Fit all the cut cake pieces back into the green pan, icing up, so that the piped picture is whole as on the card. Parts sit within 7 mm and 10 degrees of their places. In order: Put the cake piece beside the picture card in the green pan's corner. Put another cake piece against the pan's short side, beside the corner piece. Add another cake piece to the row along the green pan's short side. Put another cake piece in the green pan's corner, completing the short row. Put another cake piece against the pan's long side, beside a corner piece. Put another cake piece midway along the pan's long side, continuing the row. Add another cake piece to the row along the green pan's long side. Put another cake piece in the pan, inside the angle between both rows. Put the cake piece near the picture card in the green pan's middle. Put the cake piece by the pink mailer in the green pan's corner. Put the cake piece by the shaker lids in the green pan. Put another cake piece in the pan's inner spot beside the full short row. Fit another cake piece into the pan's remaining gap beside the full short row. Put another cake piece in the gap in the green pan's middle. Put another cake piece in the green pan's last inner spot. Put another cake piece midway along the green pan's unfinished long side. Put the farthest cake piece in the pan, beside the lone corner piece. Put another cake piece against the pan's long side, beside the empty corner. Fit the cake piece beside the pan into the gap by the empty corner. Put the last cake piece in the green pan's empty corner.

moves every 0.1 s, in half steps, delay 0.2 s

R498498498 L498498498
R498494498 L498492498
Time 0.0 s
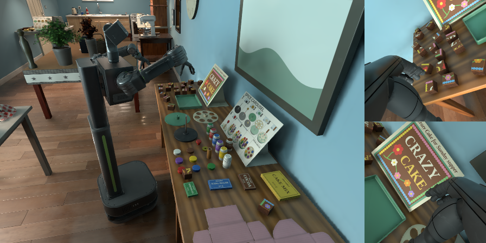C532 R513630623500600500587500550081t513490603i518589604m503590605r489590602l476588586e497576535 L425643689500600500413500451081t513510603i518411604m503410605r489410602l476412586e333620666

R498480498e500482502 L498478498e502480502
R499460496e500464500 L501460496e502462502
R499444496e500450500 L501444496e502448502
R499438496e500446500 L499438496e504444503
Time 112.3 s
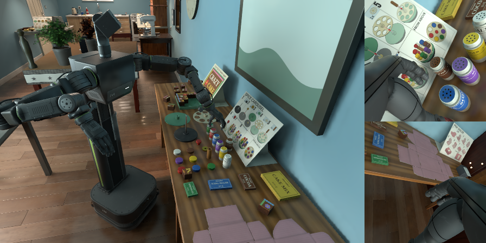C532 R429632397500600500587500450081t513490603i518589604m503590605r489590602l476588586e335605408 L559672499500600500406499534060t512497604i519425605m506425605r492466556l482467550e509602569

B547445500
B546447500
B544448500
B543449500
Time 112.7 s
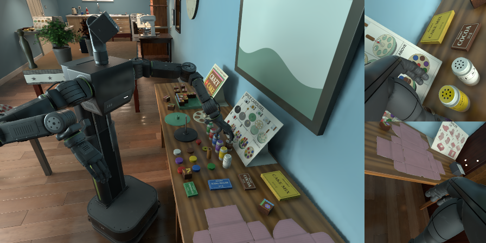C532 R434632365500600500587500451081t513490603i518589604m503590605r489590602l476588586e341605377 L564672468500600501406499534060t512497604i519425605m506425605r492466556l482467550e515602538

B542451500
B540453500
B538455500
B537457500
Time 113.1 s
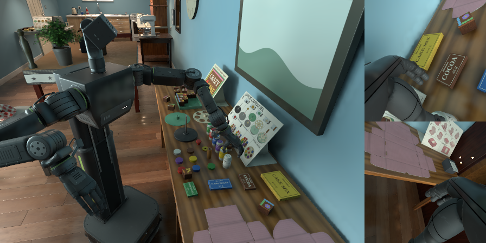C532 R440632337500600500587500450081t513490603i518589604m503590605r489590602l476588586e346605349 L570672439500600501406499534060t512497604i519425605m506425605r492466556l482467550e520602510

B535459500
B532462500
B530465501
B528468501
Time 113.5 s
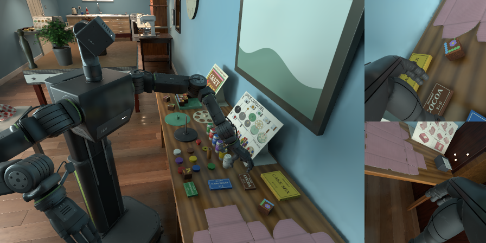C532 R444632313500600500587500451081t513490603i518589604m503590605r489590602l476588586e351605326 L574672415499600501406499534060t512497604i519425605m506425605r492466556l482467550e524602487

B525470500
B522473500
L497498503 B520476500
B518479500
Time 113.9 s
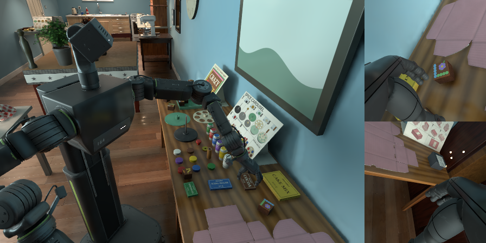C532 R448632296500600500587500451081t513490603i518589604m503590605r489590602l476588586e354605309 L578672398499600501406499534060t512497604i519425605m506425605r492466556l482467550e527602470

B515483500
B512486500
B509490500
B506493500
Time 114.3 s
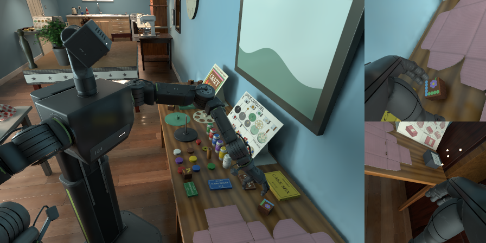C532 R450632284500600500587500451081t513490603i518589604m503590605r489590602l476588586e356605299 L580672387500600501406499534060t512497604i519425605m506425605r492466556l482467550e529602460

B503496500
hold
hold
hold
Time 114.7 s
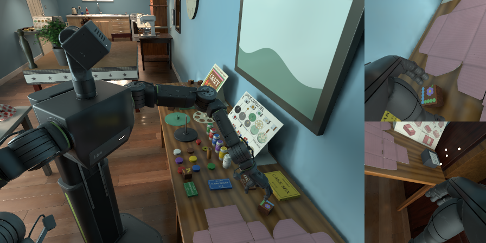C532 R451632281500600500587500451081t513490603i518589604m503590605r489590602l476588586e356605296 L580672383500600501406499534060t512497604i519425605m506425605r492466556l482467550e530602457

hold
hold
L511500488499508496500
L526502477496516493500
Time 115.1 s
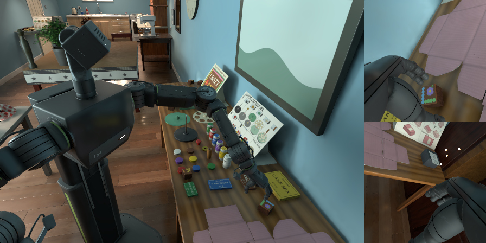C532 R451631281500600500587500451081t513490603i518589604m503590605r489590602l476588586e356605296 L580672384500600500406499534060t512497604i519425605m506425605r492466556l482467550e530602457

L550514471491532486500
L567528477488546481500
L570546509485554476500
L560560541483556477500
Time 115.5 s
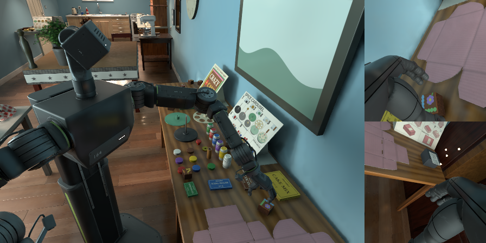C532 R450632281500600500587500451081t513490603i518589604m503590605r489590602l476588586e356605296 L586673379504600498411505545060t512497604i519425605m506425605r492466556l482467550e530605454

L545558562482544479500
L533546561486530482500
L520530546491516487500e492534517
hold
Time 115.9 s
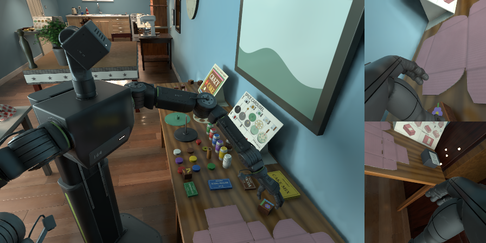C532 R451632281500600500587500451081t513490603i518589604m503590605r489590602l476588586e356605296 L596683385512598486430519569060t512497604i519425605m506425605r492466556l482468550e529612456

hold
hold
hold
L493518502
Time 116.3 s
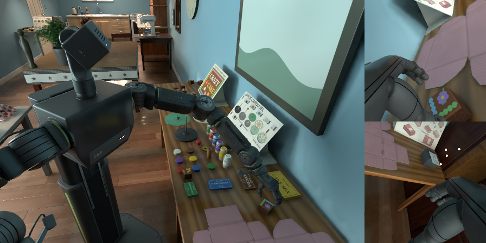C532 R451632281500600500587500451081t513490603i518589604m503590605r489590602l476588586e356605296 L598686389516597483435523572060t512497604i519425605m506425605r492466556l482468550e528614457

L491538502
L493546502
L496540501
L498524501
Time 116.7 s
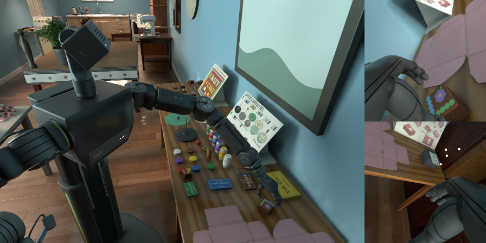C532 R451631281500600500587500451081t513490603i518589604m503590605r489590602l476588586e356605296 L597690389515597483435523572060t512497604i519425605m506425605r492466556l482468550e527618456

hold
hold
hold
hold
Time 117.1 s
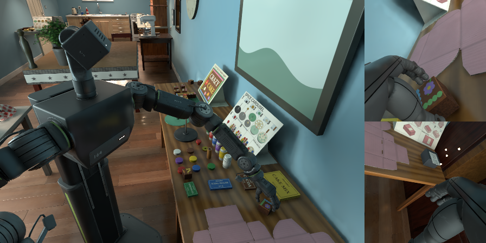C532 R451631281500600500587500451081t513490603i518589604m503590605r489590602l476588586e356605296 L597694389515597483435523572060t512497604i519425605m506425605r492466556l482468550e526622455

hold
hold
L496498501
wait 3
Lt500497500i500503500m499503500
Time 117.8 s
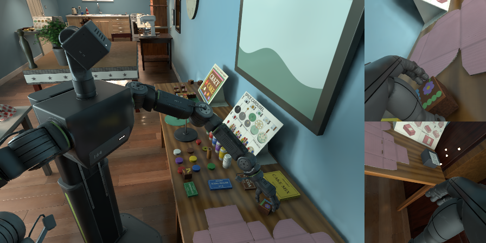C532 R451632281500600500587500451081t513490603i518589604m503590605r489590602l476588586e356605296 L597694389516597483435523572060t512497604i519425605m506425605r492466556l482468550e526621455

Lt500494500i500505500m499505500
Li500505500
Lt500495500i500505500m500505500
Lt500495500i500505500m500505500
Lt500495500i500505500m500505500
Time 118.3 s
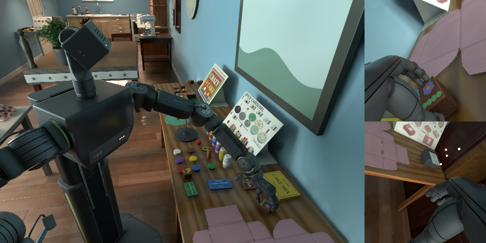C532 R451632281500600500587500451081t513490603i518589604m503590605r489590602l476588586e356605296 L597694389516597483435523572050t513492604i519429605m505429605r492466556l482468550e526621455

Lt500499500i501500500m500501500
Lt500494500i500501500m500502499r500500499l501500499
L498494501t501491499i500503500m500503499r500500497l501500498
L498478500
L498454500t501491499i500505499m500505499l501500498
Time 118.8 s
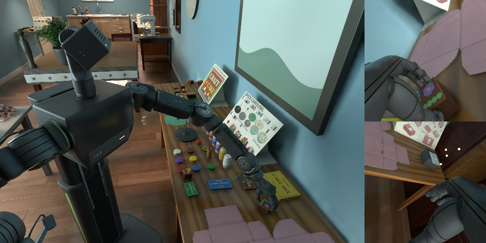C532 R451632281500600500587500451081t513490603i518589604m503590605r489590602l476588586e356605296 L597694389515597483435523572045t513489604i520432605m505432605r492466554l482467549e526621455

L493422502r500500498l501500498
L483398510i500505499m500506499r500500498
L464388520m500505500r500500498l500500498e503420573
L447386531e486446600
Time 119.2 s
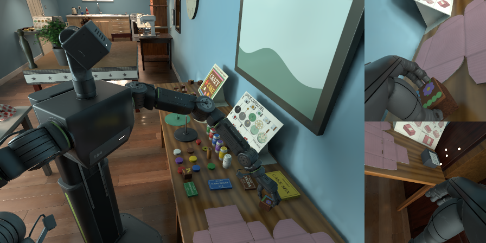C532 R451632281500600500587500451081t513490603i518589604m503590605r489590602l476588586e356605296 L597683389516597483435524572042t513489604i520434605m505433605r492466552l483467547e529610459

L433384538500500500500t500492499r500500498l500500498e476456607
L429388540
L440410535
L457438525
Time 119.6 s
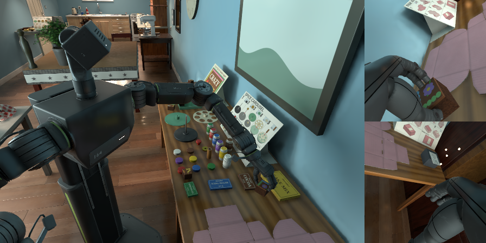C532 R451631281500600500587500451081t513490603i518589604m503590605r489590602l476588586e356605296 L586661395517597483434524572041t513488604i520434605m505434605r492467550l482467545e525600476

L476466513i499503500m500503499r500499499l500499499
hold
Lt500491499i499505500m500505499
hold
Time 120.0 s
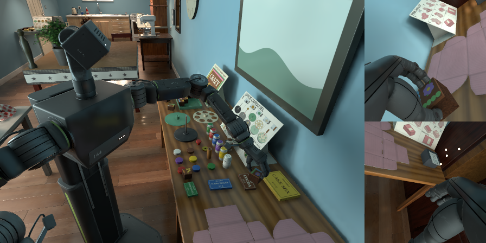C532 R451632281500600500587500451081t513490603i518589604m503590605r489590602l476588586e357605296 L582656397516597483434524572041t513488604i520434605m505434605r492466549l482467544e523597483

L496498501r500499499l500499500
hold
hold
B500500501
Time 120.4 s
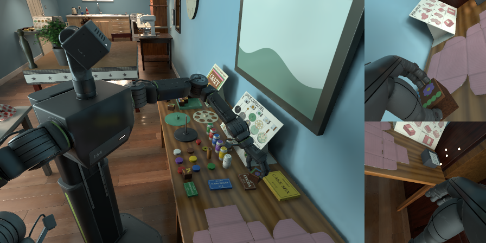C532 R451631281500600500587500451081t513490603i518589604m503590605r489590602l476588586e356605296 L581656397516597483435523572040t513488604i519435605m505435605r492465548l482466544e523597483

B497505509
B492513524
B486522541
B481528555
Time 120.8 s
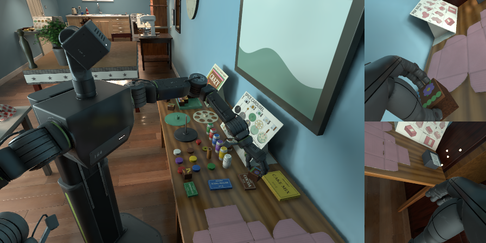C532 R455632284500600501589500454081t513490603i518589604m503590605r489590602l476588586e360605297 L582656404516597484432523570039t513487604i519435605m505435605r492465548l482466544e520597490

B478533563
B477535565
B477533563
B480529556
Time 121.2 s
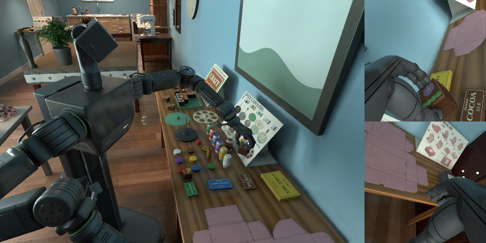C532 R478631316500600500596500473081t513490603i518589604m503590605r489590602l476588586e380605306 L577656459519597487419523554039t513487604i519435605m505435605r492465548l482466544e503597524

B485522544
B491514528
hold
hold
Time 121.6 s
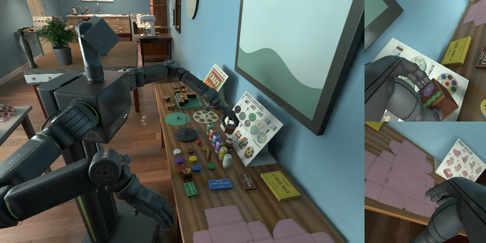C532 R487631334500600499599500483081t513490603i518589604m503590605r489590602l476588586e394605314 L570656488521597489414524545039t513487604i519436605m505435605r492465548l482466544e486597547

hold
hold
hold
hold
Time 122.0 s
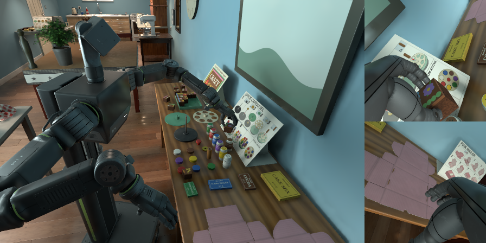C532 R487632332500600500599500483081t513490603i518589604m503590605r489590602l476588586e394605314 L571656486521597490414523545039t513487604i519436605m505435605r492465548l482466544e485597547

hold
hold
hold
hold
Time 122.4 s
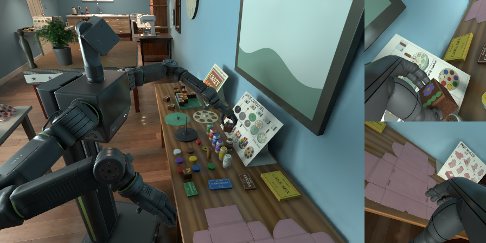C532 R487632333500600500599500483081t513490603i518589604m503590605r489590602l476588586e394605315 L570656487521597489414523545039t513487604i519436605m505435605r492465548l482466544e485597547

hold
L495498504
L493500514500494500500
L485504531500486500500
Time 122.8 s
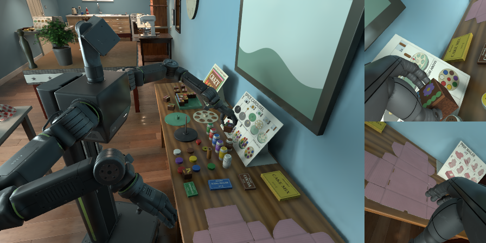C532 R487631333500600500599500483081t513490603i518589604m503590605r489590602l476588586e394605315 L570656487521597489414523545039t513487604i519436605m505435605r492465548l482466544e485597547

L469510561500470500500
L454516592500458500500
L443520618500446500500
L440522631500440500500
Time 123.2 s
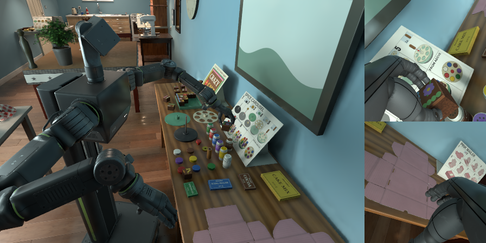C532 R487632333500600500599500484081t513490603i518589604m503590605r489590602l476588586e394605315 L565658498522597493407523528039t513487604i519436605m505435605r492465548l482466544e479599553

L435524637500436500500
L435524637500436500500
L434524639500436500500
L436524640502434501500
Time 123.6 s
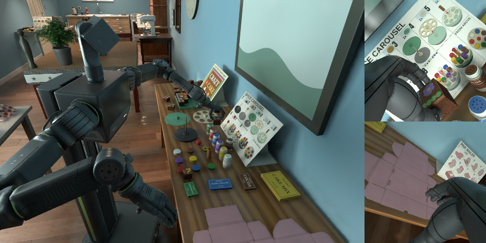C532 R487631333500600500599500483081t513490603i518589604m503590605r489590602l476588586e394605314 L554662522524597502403524492039t513487604i519436605m505435605r492465548l482466544e465601561

L436524640502434501500
L436522640502434501500
L434518639502434501500
L436510640502434501500
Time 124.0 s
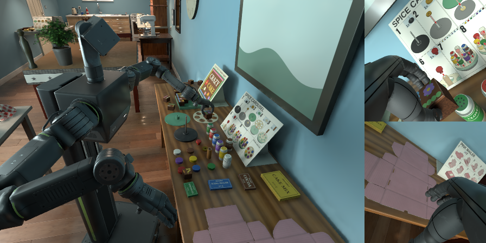C532 R487631333500600500599500483081t513490603i518589604m503590605r489590602l476588586e394605314 L543666547521597510414524455039t513487604i519436605m505435605r492465548l482466544e454599565

L436504640501434503500
L435500642501434503500
L433500641502434501500
Re502500501 L436498640502434501500e473498504
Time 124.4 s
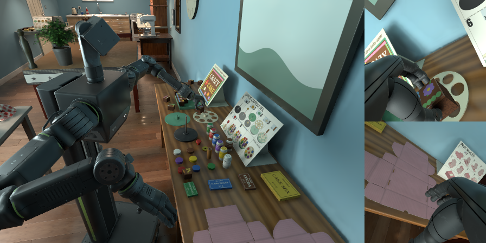C532 R487631333500600500599500483081t513490603i518589604m503590605r489590602l476588586e394605314 L534667568516597517434523429039t513487604i519436605m505435605r492465548l482466544e447597567

L436500640500434500500
L436502640500436500500
L435512642500434500500
L436526640501434503500
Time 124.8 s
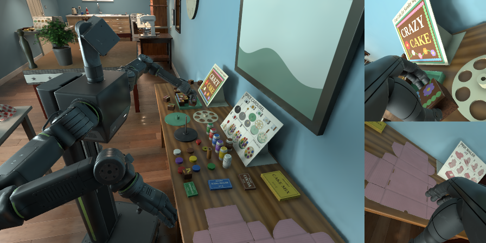C532 R487631333500600500599500483081t513490603i518589604m503590605r489590602l476588586e394605314 L523667593509597521466523409039t513487604i519436605m505435605r492465548l482466544e443596568

L440544631501438503500
L446556618502444501500
L458554589503458499500
L472544561503472499500t499491499i500503500m500503499r499499499
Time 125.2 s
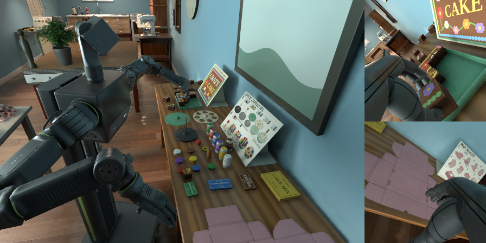C532 R487631333500600500599500483081t513490603i518589604m503590605r489590602l476588586e394605314 L511676618499597523504523403039t513487604i519436605m505435605r492465548l482466544e449598567

L485526531502484501500
L492510512
L496502502500498500500
hold
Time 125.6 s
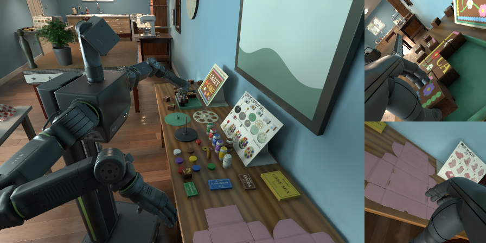C532 R487631333500600500599500483081t513490603i518589604m503590605r489590602l476588586e394605314 L508680624496597523514523404039t512487604i520435605m505435605r491464547l482465544e455602565

hold
L498514496500496500500
L496528495500492500500t501492499
L496532499500492500500
L495528504
